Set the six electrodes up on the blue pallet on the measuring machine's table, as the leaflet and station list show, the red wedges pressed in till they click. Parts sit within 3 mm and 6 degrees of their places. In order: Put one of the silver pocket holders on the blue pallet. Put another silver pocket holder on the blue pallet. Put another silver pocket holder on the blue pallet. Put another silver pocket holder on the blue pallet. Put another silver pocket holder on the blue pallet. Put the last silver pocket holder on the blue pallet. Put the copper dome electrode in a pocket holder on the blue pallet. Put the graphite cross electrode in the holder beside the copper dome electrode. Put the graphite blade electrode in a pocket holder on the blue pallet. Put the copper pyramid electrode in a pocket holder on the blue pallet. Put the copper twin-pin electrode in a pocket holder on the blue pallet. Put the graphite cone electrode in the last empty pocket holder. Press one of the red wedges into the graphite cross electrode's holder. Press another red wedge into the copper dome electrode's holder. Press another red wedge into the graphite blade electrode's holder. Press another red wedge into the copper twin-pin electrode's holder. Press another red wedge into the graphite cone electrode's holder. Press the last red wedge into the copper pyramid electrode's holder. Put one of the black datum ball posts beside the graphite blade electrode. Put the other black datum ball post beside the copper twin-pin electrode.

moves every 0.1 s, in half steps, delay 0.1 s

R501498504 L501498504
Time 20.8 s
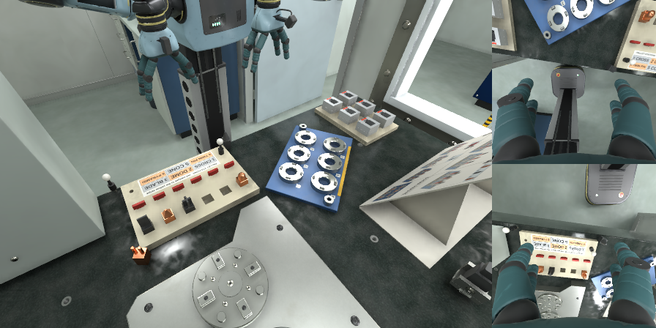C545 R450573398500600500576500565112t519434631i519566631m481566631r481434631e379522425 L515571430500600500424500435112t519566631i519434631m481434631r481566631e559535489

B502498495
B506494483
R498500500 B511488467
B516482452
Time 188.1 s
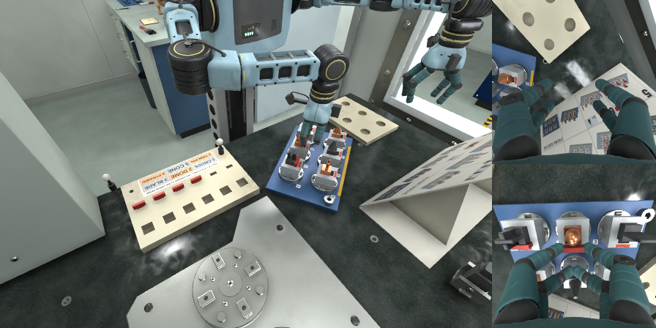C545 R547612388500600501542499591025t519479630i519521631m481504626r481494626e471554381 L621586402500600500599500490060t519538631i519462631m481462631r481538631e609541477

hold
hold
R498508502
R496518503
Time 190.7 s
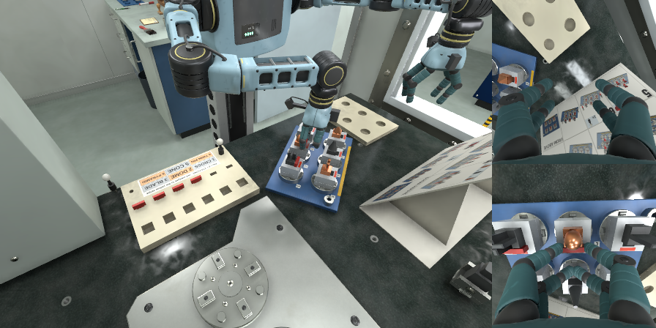C545 R547616388500600501542499591027t519478631i519521631m481505626r481493626e471556381 L621586402500600500599500490060t519538631i519462631m481462631r481538631e609541477

Rt500496500i500505500m500505500r500495500
Rt500495500i500506500m500514503r500488503
Ri500503500m500515504r500486504
Rt500500501m500514504r500487504
Rt500501500m500509502
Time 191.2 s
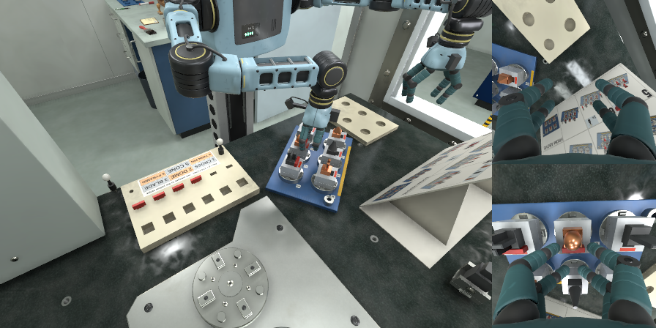C545 R547616388500600501542499591039t519472631i519527631m481518629r481481629e471556381 L621586402500600500599500490060t519538631i519462631m481462631r481538631e609541477

Rm500506501r500495501
Rt500501500
Rm500502501
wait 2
R498462500r500499500
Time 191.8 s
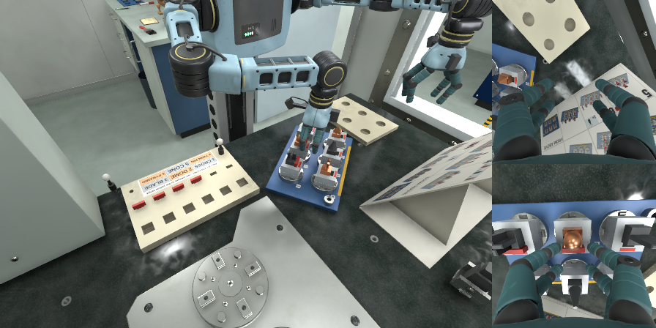C545 R547616388500600501542499591037t519474631i519527631m481526631r481475631e471556381 L621586402500600500599500490060t519538631i519462631m481462631r481538631e609541477

R492428499
R472412493498506500500
R442426484500512500500
R403458468500520500500
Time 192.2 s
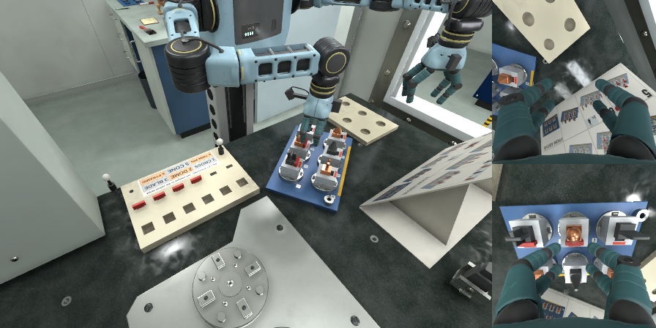C545 R546606388500600500543500590037t519474631i519527631m481526631r481474631e469552380 L621586402500600500599500490060t519538631i519462631m481462631r481538631e609541477

R368490456500526500500
R347516450500530502500e353496505
R341530449500530502500
R339544449500532502500
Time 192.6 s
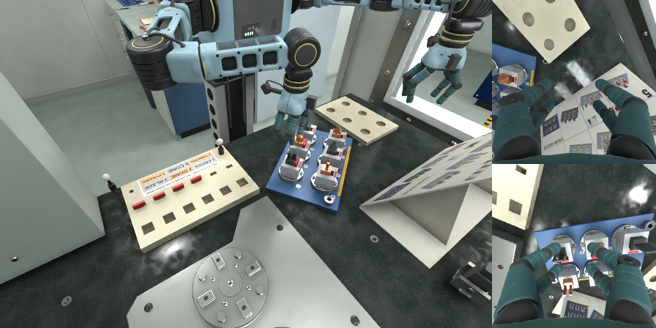C545 R526602381501600500555500584037t519474631i519527631m481526631r481474631e449550379 L621586402500600500599500490060t519538631i519462631m481462631r481538631e609541477

R341552449500532502500
R341556449500532502500
R341554449500532502500
R343546450500532502500
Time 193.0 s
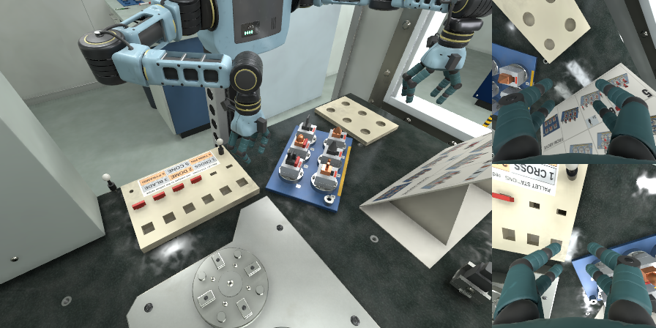C545 R498611371501600500570499571037t519474631i519527631m481526631r481474631e423550387 L621586402500600500599500490060t519538631i519462631m481462631r481538631e609540477

R350536453500530502500
R378524462500524502500
R412516473500518502500
R453508486
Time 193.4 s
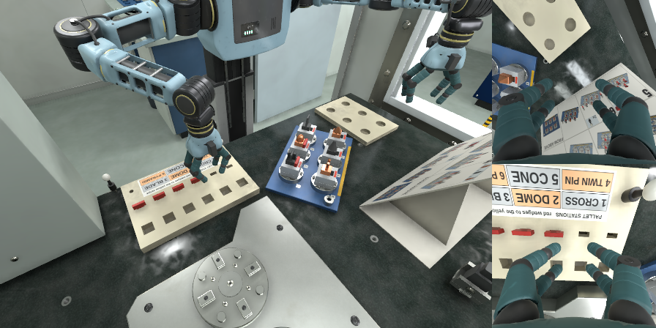C545 R470619362501600501582499557037t519474631i519527631m481526631r481474631e405546401 L621586402500600500599500490060t519538631i519462631m481462631r481538631e609541477

R479502494
hold
hold
hold
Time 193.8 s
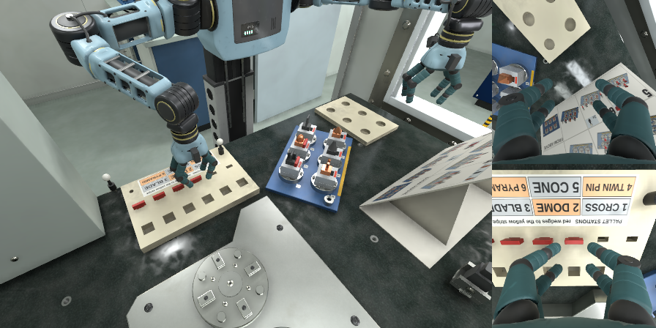C545 R466619360500600501584499554037t519474631i519527631m481526631r481474631e404546402 L621586402500600500599500490060t519538631i519462631m481462631r481538631e609541477

hold
hold
R503498504
hold
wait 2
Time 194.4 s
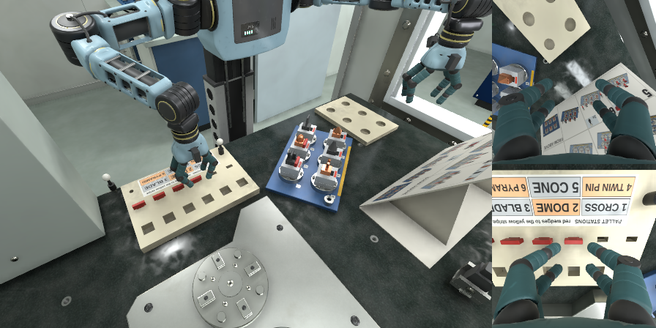C545 R466619360500600501584499554037t519474631i519527631m481526631r481474631e404546402 L621586402500600500599500490060t519538631i519462631m481462631r481538631e609540477

R500506502498502500500
R502516502
R503524504
R501526504
R500524502
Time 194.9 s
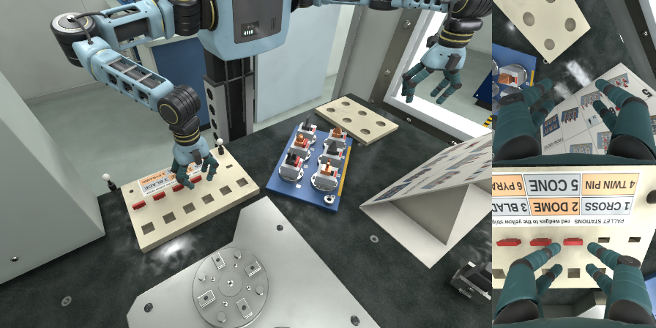C545 R466622360500600500584500554037t519474631i519527631m481526631r481474631e404546401 L621586402500600500599500490060t519538631i519462631m481462631r481538631e609540477

R500522502
hold
hold
R500500502
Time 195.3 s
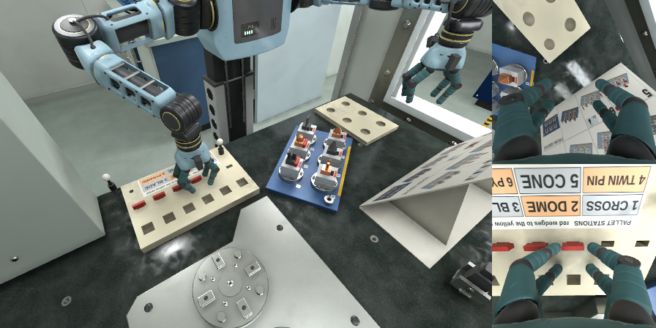C545 R466626360500600500585500553037t519474631i519527631m481526631r481474631e405547401 L621586402500600500599500490060t519538631i519462631m481462631r481538631e609540477

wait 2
Rt500505500i500489500m500495500r500510500
hold
Rt500505500i500495500m500495500r500504500
Rt500500499i500500499m500495500r500504501
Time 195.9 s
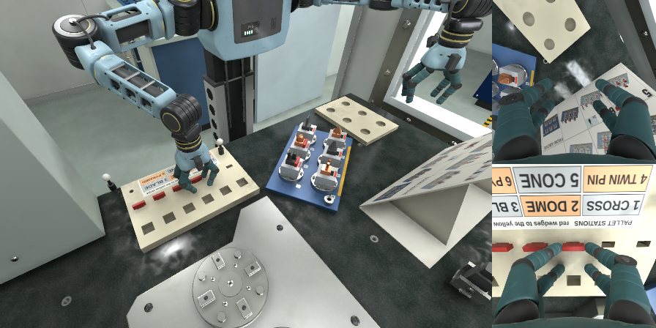C545 R466626360500600500585500553029t519476631i519522632m481523631r481480631e405547401 L621586402500600500599500490060t519538631i519462631m481462631r481538631e609540477

Rt500500499m500495500r500502500
Rt500505499i500491498m500495499r500505499
Rt500513496i500479493m500484493r500516493
Rt500521493i500469486m500474487r500526487
